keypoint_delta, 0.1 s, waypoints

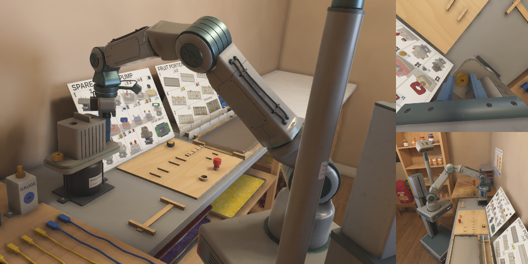R -239 413 1007, 0 100 0, 28 0 -96, 33. Base. Camera 563, 3 35 93, 100 -9 0

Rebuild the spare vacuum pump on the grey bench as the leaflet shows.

R500485500499500500501500500 B500500500
